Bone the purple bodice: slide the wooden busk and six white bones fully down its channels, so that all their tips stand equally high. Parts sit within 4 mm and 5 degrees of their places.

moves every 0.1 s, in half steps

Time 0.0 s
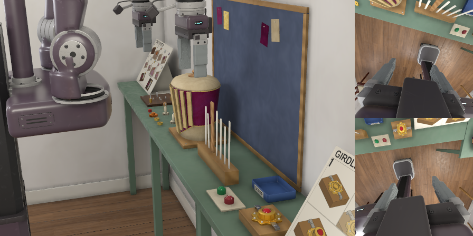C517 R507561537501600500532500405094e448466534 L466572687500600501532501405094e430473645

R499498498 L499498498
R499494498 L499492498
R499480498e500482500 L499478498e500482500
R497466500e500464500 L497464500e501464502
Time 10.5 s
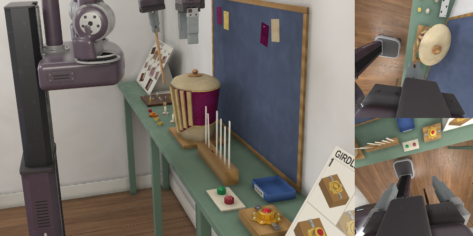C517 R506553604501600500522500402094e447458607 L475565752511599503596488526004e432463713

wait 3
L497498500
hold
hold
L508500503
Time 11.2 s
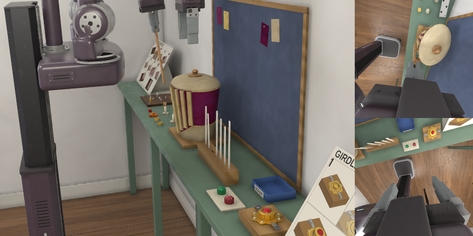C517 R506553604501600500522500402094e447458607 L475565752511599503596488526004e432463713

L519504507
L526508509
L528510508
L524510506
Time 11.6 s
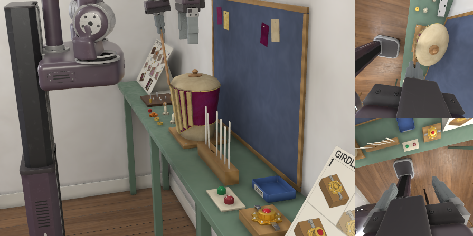C517 R506553604501600500522500402094e447458607 L480567754511599503596489526004e436464716

L514510504
L507514502
L502520499
L500532500
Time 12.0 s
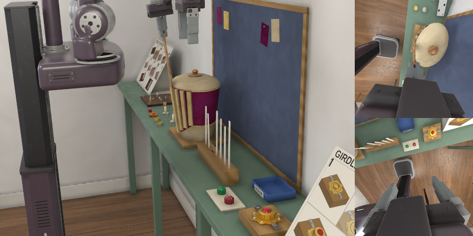C517 R506553604501600500522500402094e447458607 L482571755511599503596488526004e439466719

L501546502
L504566502
L507582502
L508590503
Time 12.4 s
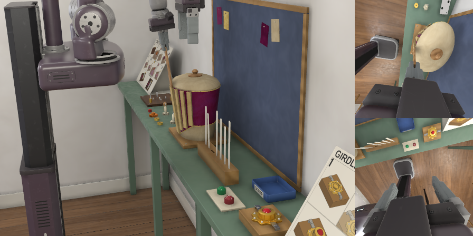C517 R506553604501600500522500402094e447458607 L484587755511599503596488526004e447472725

L508592503
L508592503
L508592503502500499500
L508590503
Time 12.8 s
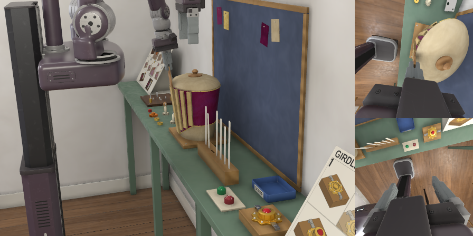C517 R506553604501600500522500402094e447458607 L486607756511599503596488526004e457485734

L507586502
L504562502
L501534502
L498514501
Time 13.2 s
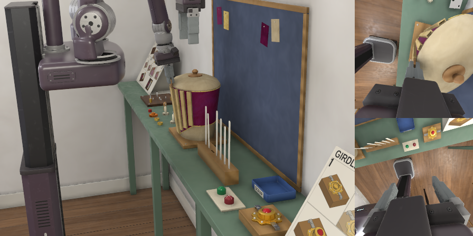C517 R506553604501600500522500402094e447458607 L487618756512599503596488526004e463496738

hold
L498502501
hold
L498502501500500500511
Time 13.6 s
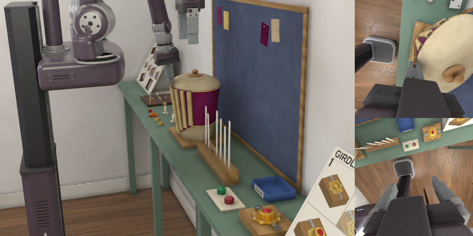C517 R506553604501600500522500402094e447458607 L487618756512599504596488526006e463496739

hold
hold
hold
L497492497500500500509
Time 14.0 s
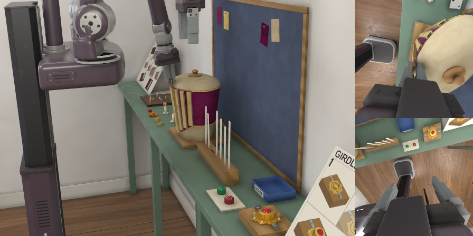C517 R506553605501600500522500403094e447458607 L487619756511599503596488526023e463497739

L495470497
L498448491
L516448463498500507500
L537462432496500514500
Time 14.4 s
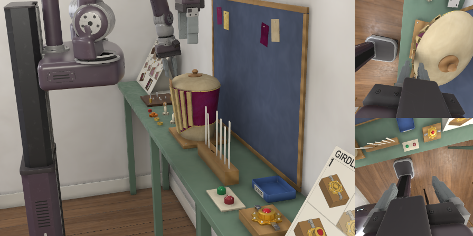C517 R506553604501600500522500402094e447458607 L490609751509600503596491526024e462489735

L551484415496500517500
L557498410496500517500
L561506408
L561514408
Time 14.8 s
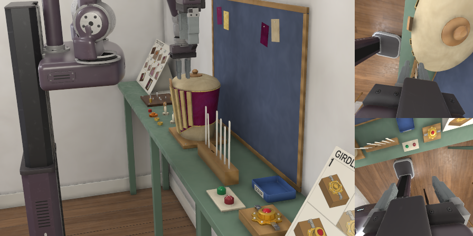C517 R506553604501600500522500403094e447458607 L502610733500600501596500527024e473489723

L560526410
L558538414
L556550421
L551560428
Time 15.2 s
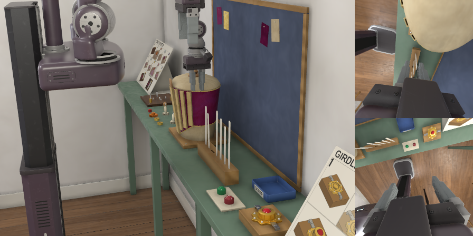C517 R506553604501600500522500402094e447458607 L515619715499600501596500527024e483498711

L540560439
L529550451
L515528474
L504508492
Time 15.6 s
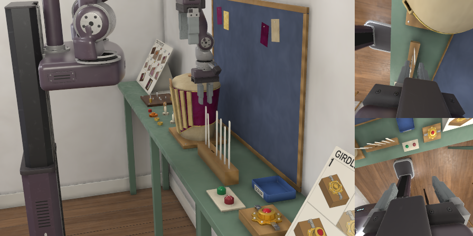C517 R506553604501600500522500403094e447458607 L521628707500600500596500527024e489508705

L499500498
hold
hold
L500512500
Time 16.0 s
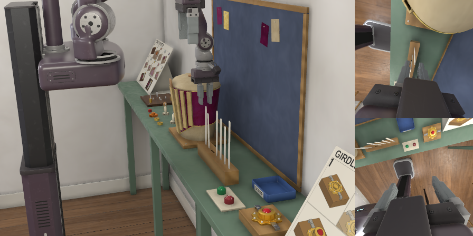C517 R506553604501600500522500402094e447458607 L521628707500600500596500526024e489509705

L500526500500500500490
L497532500
L497528500
L496516501
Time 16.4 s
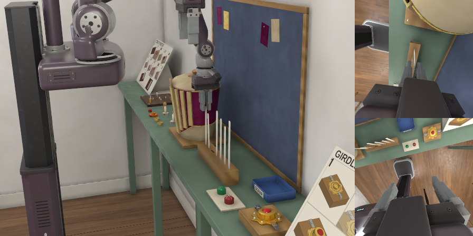C517 R506553604501600500522500402094e447458607 L521634707500600500596500526014e491514705

L498504501
hold
L497498500500500500486
hold
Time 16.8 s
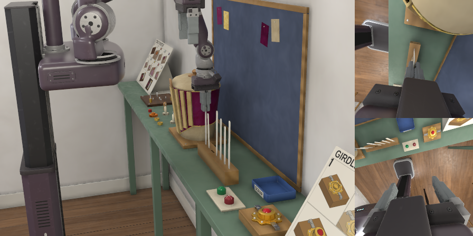C517 R506553604501600500522500402094e447458607 L521635707500600500596500526002e491515705

hold
hold
L498496501
L497480500
L499458498
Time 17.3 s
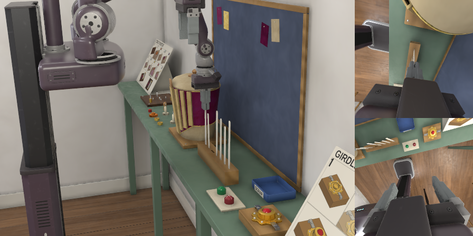C517 R506553604501600500522500402094e447458607 L521632707500600500596500526001e491513705

L500432500
L496414501500498500500
L488406505502490499500
L478406511503480497500
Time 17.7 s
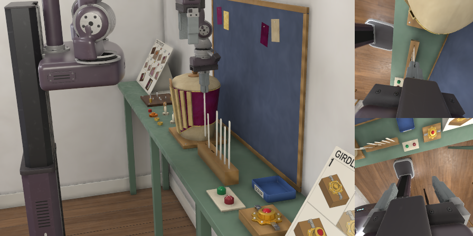C517 R506553604501600500522500402094e447458607 L519614708502600501595498531001e485499704

L466410521505476496500
L457414529506474498500
L450416534506474498500
L447418537506474498500
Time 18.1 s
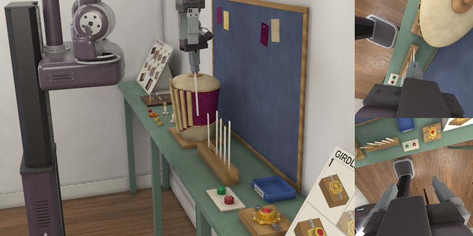C517 R506553604501600500522500402094e447458607 L510596714505600505587493548001e472483706

L446422541506474498500
L444426542506474498500
L442432546506474498500
L443438551506476498500
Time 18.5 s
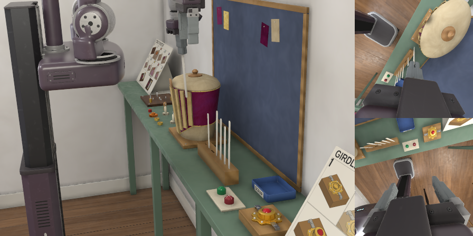C517 R506553604501600500522500402094e447458607 L499581723507599510576489564001e455471707

L449452548506480498500
L461466541504486499500
L478482524
hold
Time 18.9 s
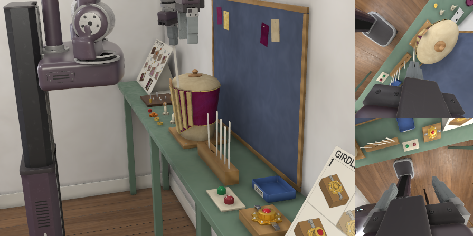C517 R506553604501600500522500402094e447458607 L492575730507599512571486569001e446466708

hold
hold
L508504506
L517510514
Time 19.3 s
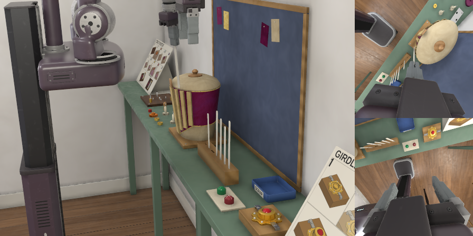C517 R506553604501600500522500403094e447458607 L494576731507599512571487569001e447466709

L516514515
L510512512
L505514506
L500520503
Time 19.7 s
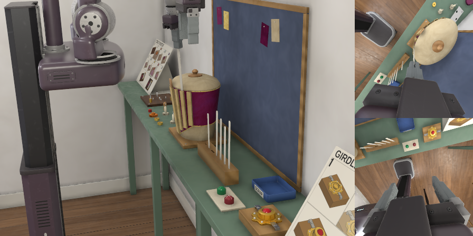C517 R506553604501600500522500402094e447458607 L496579733506599512571487569001e451469711

L497532503
L498544504
L501566507
L505584512
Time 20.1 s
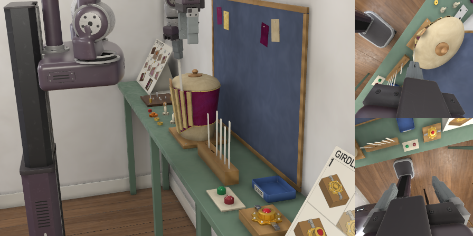C517 R506553604501600500522500402094e447458607 L497591734506599512571487569001e458474714

L503592513e562560529
L503592513502498499500e559564529
L505592512
L505588512
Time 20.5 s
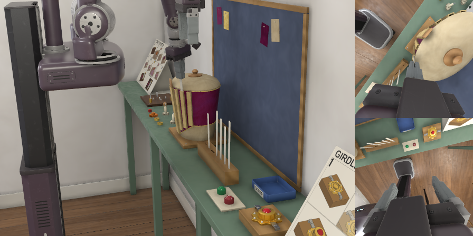C517 R506553604501600500522500402094e447458607 L498612737506599512570487570001e470488720

L502562509
L500534506
L500512503
hold
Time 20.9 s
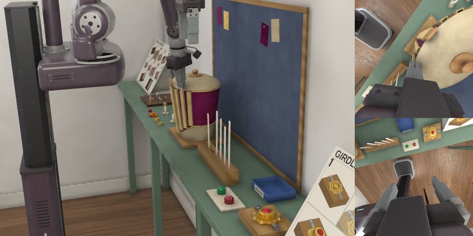C517 R506553604501600500522500402094e447458607 L498618737506599512570487570001e473496722

hold
hold
L498502501500500500511
hold
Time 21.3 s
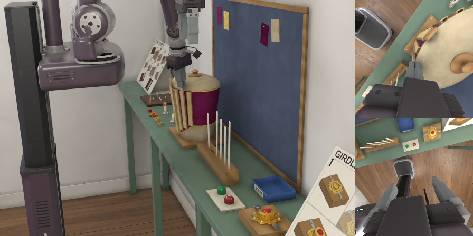C517 R506553604501600500522500402094e447458607 L498618737506599512570487570012e473496722

hold
hold
L499492498500500500512
L496470495
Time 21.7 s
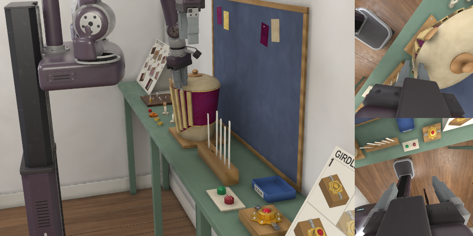C517 R506553604501600500522500402094e447458607 L498617737506599512570487570024e473496722

L499450490500502500500
L517452462498512501500
L537470429495522504500
L550502413492528506500
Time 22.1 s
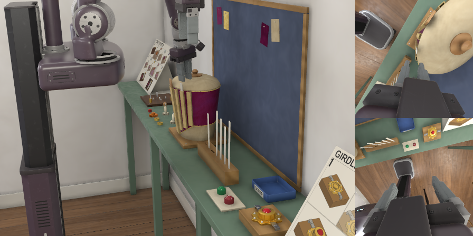C517 R506553604501600500522500402094e447458607 L504609728506599510578489562024e473489716

L554530412492532506500
L554550415492532506500
L549558419491532505500
L546562421491530505500
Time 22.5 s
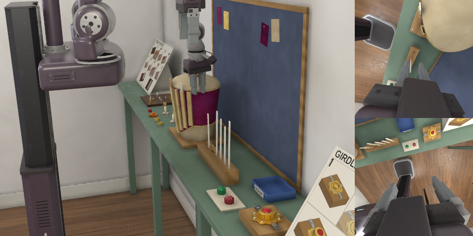C517 R506553604501600500522500403094e447458607 L515620710502600504590496543024e484498706

L543562424493530504500
L538554434493526504500
L531542447493520501500
L515524469
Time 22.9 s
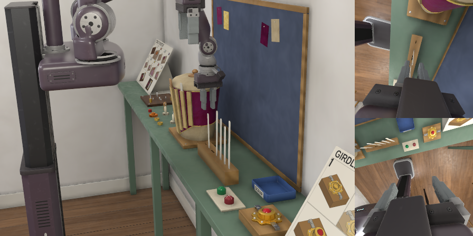C517 R506553604501600500522500402094e447458607 L523631698499600501596500527024e491511698

L504508489499504498500
hold
hold
hold
hold
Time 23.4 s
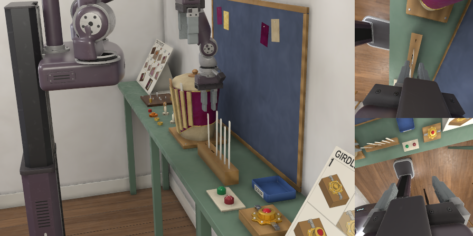C517 R506553604501600500522500402094e447458607 L523631697500600500596500527024e492513697

L498514501
L497528503499500498490
L496532501
L497528500500500500500
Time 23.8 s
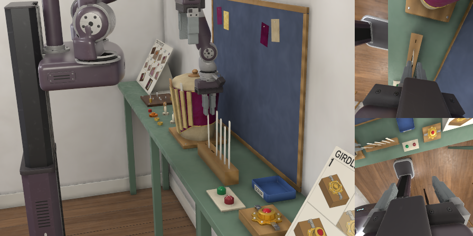C517 R506553604501600500522500402094e447458607 L523636697500600500596500527014e493517698

L497516500
hold
hold
L496498501500500500486
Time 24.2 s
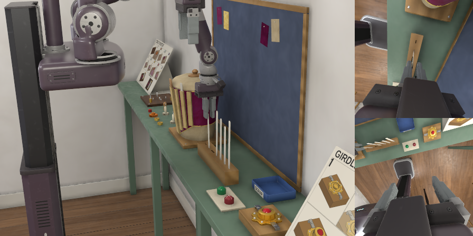C517 R506553604501600500522500402094e447458607 L523638697500600500596500527014e493519698

hold
hold
hold
L498488501
